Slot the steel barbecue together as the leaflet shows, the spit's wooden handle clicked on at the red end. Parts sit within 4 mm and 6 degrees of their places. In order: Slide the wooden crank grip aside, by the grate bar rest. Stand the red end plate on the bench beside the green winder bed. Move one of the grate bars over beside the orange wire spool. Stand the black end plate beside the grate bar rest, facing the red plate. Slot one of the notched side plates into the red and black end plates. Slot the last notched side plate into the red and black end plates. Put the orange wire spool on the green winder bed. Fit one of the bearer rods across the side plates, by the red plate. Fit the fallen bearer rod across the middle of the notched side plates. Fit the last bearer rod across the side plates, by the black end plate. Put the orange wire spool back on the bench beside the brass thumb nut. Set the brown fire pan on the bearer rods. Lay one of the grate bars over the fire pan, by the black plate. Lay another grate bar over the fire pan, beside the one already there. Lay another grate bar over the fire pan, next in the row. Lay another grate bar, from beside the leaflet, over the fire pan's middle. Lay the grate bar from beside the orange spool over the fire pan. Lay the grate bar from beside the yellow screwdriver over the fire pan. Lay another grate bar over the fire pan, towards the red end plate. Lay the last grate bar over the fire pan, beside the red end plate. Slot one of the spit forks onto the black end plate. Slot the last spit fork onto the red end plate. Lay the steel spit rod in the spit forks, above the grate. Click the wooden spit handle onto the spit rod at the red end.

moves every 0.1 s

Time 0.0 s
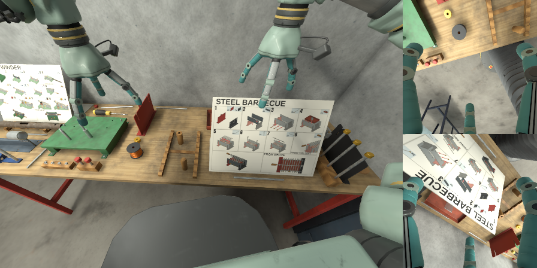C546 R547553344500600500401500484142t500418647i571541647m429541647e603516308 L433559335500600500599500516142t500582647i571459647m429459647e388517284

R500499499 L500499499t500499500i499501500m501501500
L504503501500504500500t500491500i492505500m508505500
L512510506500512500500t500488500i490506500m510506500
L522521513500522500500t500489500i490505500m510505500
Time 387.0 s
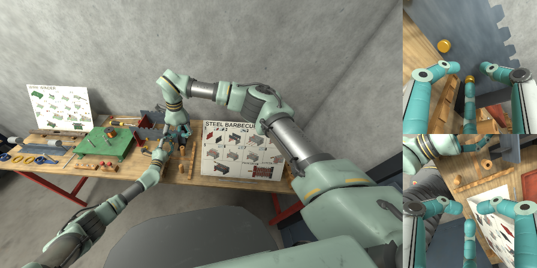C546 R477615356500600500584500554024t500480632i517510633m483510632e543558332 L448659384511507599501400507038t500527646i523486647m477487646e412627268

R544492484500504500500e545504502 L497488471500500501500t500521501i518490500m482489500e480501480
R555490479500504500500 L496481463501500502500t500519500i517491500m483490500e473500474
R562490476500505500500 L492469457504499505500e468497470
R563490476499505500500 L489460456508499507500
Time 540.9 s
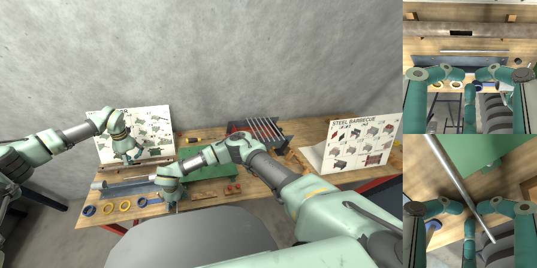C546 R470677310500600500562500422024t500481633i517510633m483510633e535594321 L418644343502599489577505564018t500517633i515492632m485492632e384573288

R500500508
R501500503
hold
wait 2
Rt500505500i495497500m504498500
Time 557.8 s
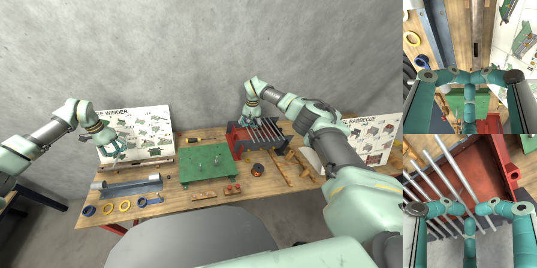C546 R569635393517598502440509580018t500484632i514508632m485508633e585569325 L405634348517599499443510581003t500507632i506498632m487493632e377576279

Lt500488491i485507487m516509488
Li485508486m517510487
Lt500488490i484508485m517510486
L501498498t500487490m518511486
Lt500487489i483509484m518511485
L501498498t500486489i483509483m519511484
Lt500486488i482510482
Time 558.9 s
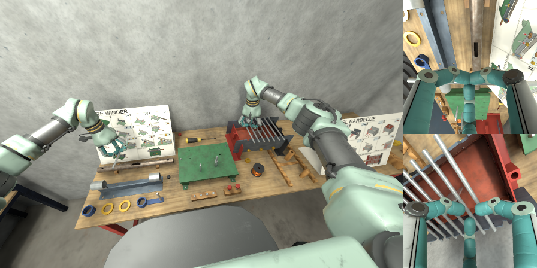C546 R569635393517598502440509580018t500484632i514508632m485508633e585569325 L405634348517599499443510581002t500506632i506498632m488492632e377576279

Lt500484486i480511479m522513480 B501494500
Li479511478 B501488500
Lt500483485i479511477m523514479 B502481500
Li478512477m523514478 B503473500
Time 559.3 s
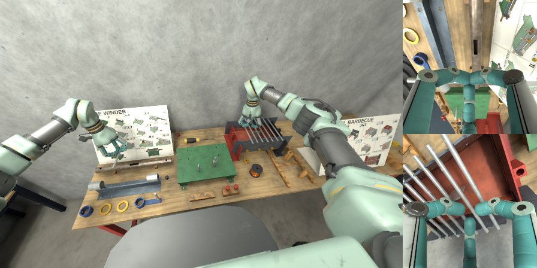C546 R570634393518598502440509580018t500484632i514508632m485508633e586569326 L406634348517599499443510581002t500506632i506498632m488492632e378576280

Li478512476 B504466500
Lt500482484i477512475m524515477 B504460500
Li477512474m524515476 B505455499
Lt500481483i476513473m525515475 B505450499
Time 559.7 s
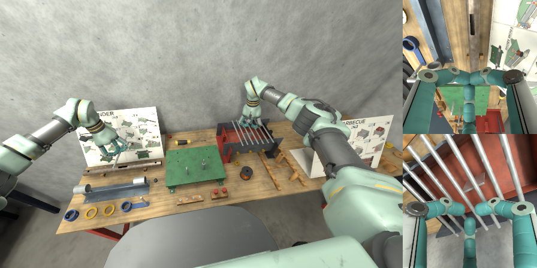C546 R569635393517598502440509580018t500484632i514508632m485508633e585569325 L405634348517599499443510581002t500506632i506498632m488492632e377576280

B506445500
Lt500481482i476513472m526516474 B506440500
Li475514471m526516473 B507436500
Lt500480481i475514470m526517472 B507433499
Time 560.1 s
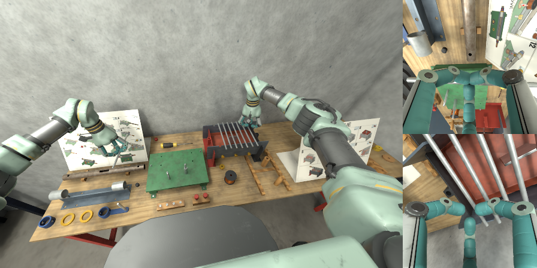C546 R569634393518598502440509580018t500484632i514508632m485508633e586569326 L405634348517599499443510581001t500506632i506498632m488492632e378576280

B508430499
B508428499
B508427500
B508426500
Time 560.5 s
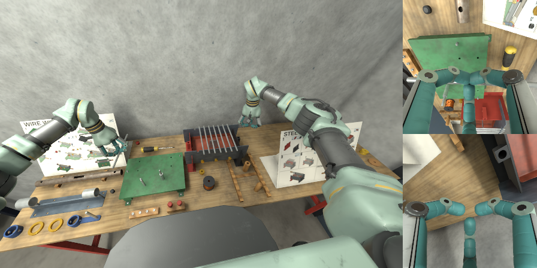C546 R569635393517598502440509580018t500484632i514508632m485508633e585569325 L405634348517599499443510581001t500506632i506498632m488492632e377576279

B508426500
B508427499
B507428499
B507430499
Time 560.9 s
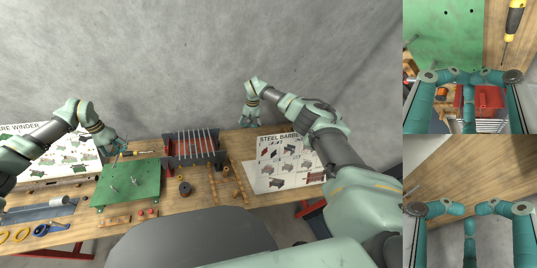C546 R569635393517598502440509580018t500484632i514508632m485508633e584569325 L405634348517599499443510581001t500506632i506498632m488492632e377576279

B507432500
B507436500
B507439500
B506444499
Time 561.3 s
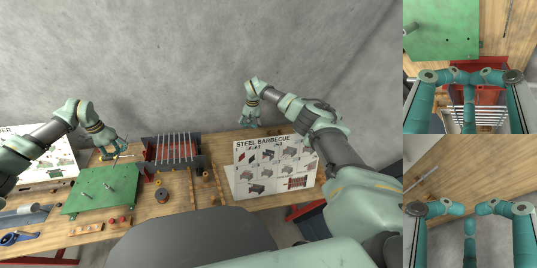C546 R569635393517599502440508580018t500484632i514508632m485508633e584569325 L405633348516599499443510581001t500506632i506498632m488492632e376576279

B506449499
B505454500
B504460500
B503466500
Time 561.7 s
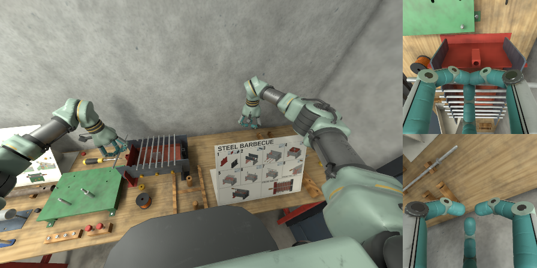C546 R568635393517599502440508580018t500484632i514508632m485508633e584569325 L404634348516599499443510581001t500506632i506498632m488492632e376576279

B503473500
B503479500
B502486500
B501493500
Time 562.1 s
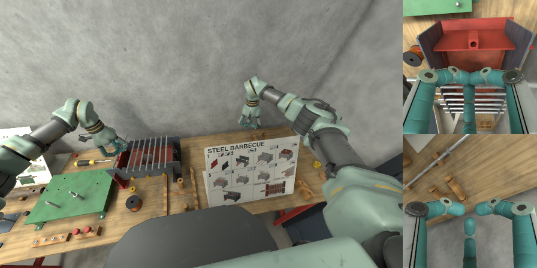C546 R568635393517599502440508580018t500484632i514508632m485508633e583569325 L404633348516599499443510581001t500506632i506498632m488492632e376576279

hold
hold
hold
hold
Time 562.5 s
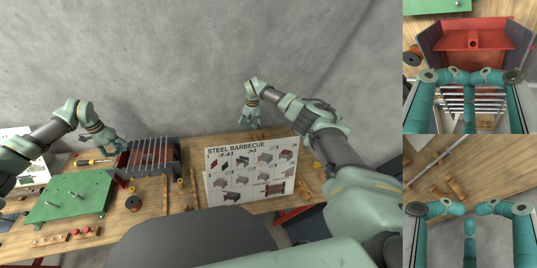C546 R569634393517598502440509580018t500484632i514508632m485508633e585569325 L405634348517599499443510581001t500506632i506498632m488492632e377576279

hold
L504502499500498500500
L505506498500495500500
L506511497501493500500
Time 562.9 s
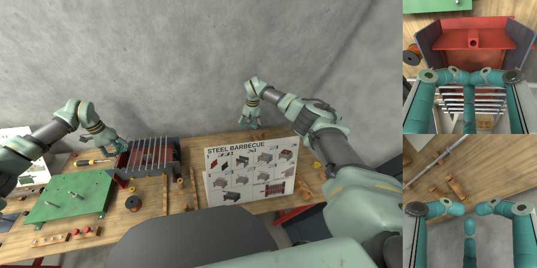C546 R569635393517598502440509580018t500484632i514508632m485508633e584569325 L405635348517599499441510580001t500506632i506498632m488492632e377577279

L505512497501494500500
L504513498501496500500
L502512499
L502510499500499500500
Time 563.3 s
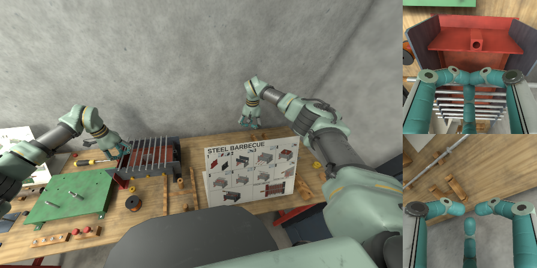C546 R569635393517598502440509580018t500484632i514508632m485508633e585569326 L407640348517599501436510577001t500506632i506498632m488492632e377580278

L501508499
L501506499
L500506498
hold
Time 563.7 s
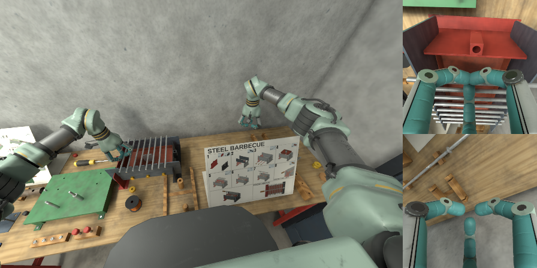C546 R569635393517598502440509580018t500484632i514508632m485508633e585569325 L407642348517599501436510576001t500506632i506498632m489492632e378582278

hold
hold
hold
Rt500491500i507504500m493504500 Lt500482483i477512473m524515475
Ri508505500m492505500 Lt500493492i487506487m515510487
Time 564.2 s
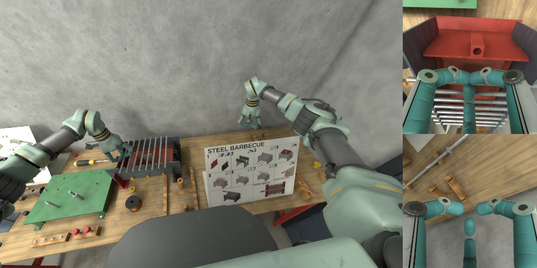C546 R569635393517598502440509580025t500479632i517510632m483510633e585569325 L407643348517599501436510576001t500506632i506498632m489492632e378582278

Rt500492500m493504500 L502499499t500505499i502498498m503503498
Lt500510501i508494501m498500501
Lt500509501m497499501
Lt500507502i506494502
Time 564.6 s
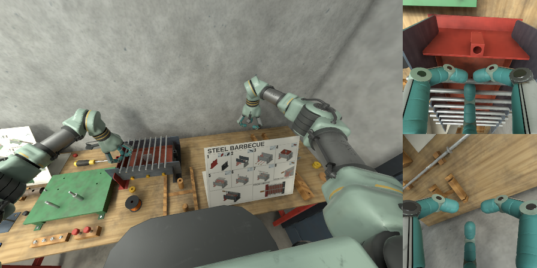C546 R569635393517598502440508580036t500474632i522513632m478513633e584569326 L407643348517599501436510576014t500515632i512494632m487492632e378582278

Li504496501m497499501
Lt500500501m499499501
Lt500499500i500499500
Li499501500
Lm499500501
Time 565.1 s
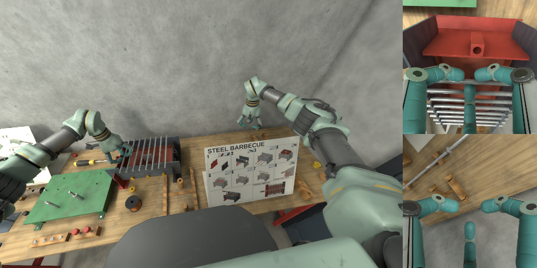C546 R569635393517598502440509580036t500474632i522513632m478513633e585569326 L407643348517599501436510576017t500516633i515491633m486492632e378582278

hold
R506495497500497501500 L500497499
R516490495500492502500 L500494499
R529482490499485503500 L500489499
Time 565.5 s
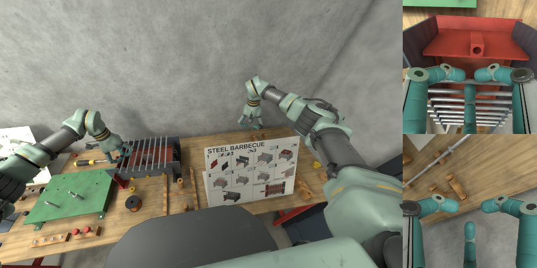C546 R571634393516599503437508578036t500474632i522513632m478513633e587568325 L407643348517599501436510576017t500516633i514492633m486492633e378582278

R540475482498478504500 L501485498
R546469474497474504500 L501481498m501500500
R547466470497473504500 L501479498
R546466468497473504500 L501481499
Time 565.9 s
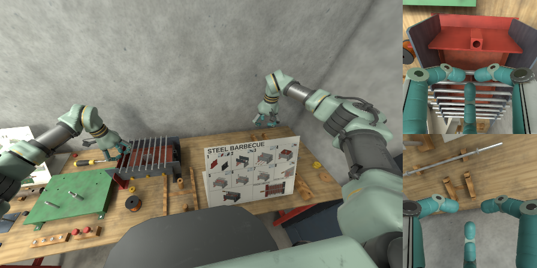C546 R585624386511599504418507557036t500474632i522513632m477513633e604562316 L407637348517599502436510576016t500516633i514492633m486492633e377579278

R544466468497473504500
R544466468496472504500
R544466468496472504500
R545468468496474504500
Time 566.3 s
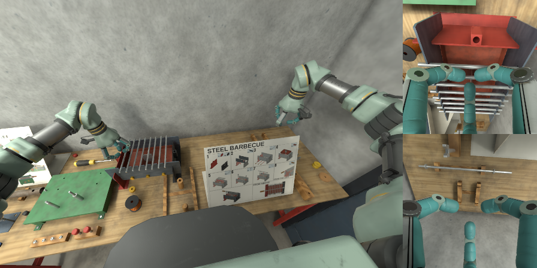C546 R600613375504600503403504526036t500474632i522513632m477513633e618555305 L407635348517599501436510576016t500516633i514492633m486492633e376578279

R545472466496476504500
R541481467497482503500
R534492470498489502500
R524500478
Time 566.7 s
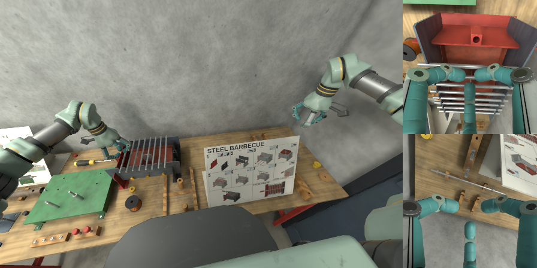C546 R615606364500600500400500502036t500474632i522513632m477513633e627552294 L407635348517599501436510576016t500516633i514492633m486492633e376578279

R512502488
R503500495 L499499499
hold
hold
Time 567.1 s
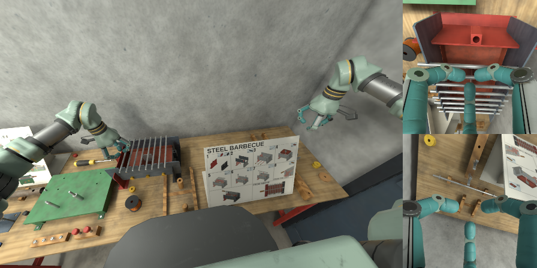C546 R618606361499600499400499501036t500474632i522513632m477513633e629552291 L407635348517599501436510576016t500516633i514492633m486492633e376578279

hold
hold
hold
R499498499 L499499498
